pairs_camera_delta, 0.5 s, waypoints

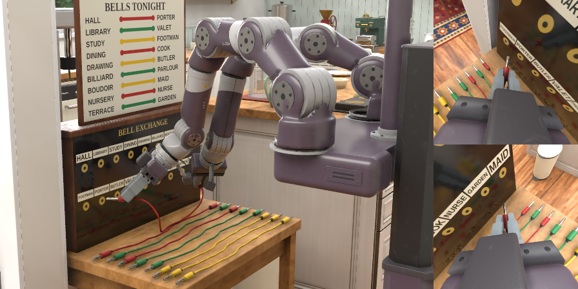R -50 109 1959, -26 53 81, 95 1 30, 13. L -228 127 1701, -71 70 9, -11 -24 96, 13. Base. Camera 646, 1 -97 -22

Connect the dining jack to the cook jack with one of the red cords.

R: position x=-17 y=-34 z=-87 rotation rx=-1.9 ry=-32.0 rz=-4.3 grip=-13 | L: position x=+67 y=-104 z=+27 rotation rx=+1.1 ry=+32.0 rz=+6.6 grip=-12 | base forward=+0 left=+0 turn_left=+0.0
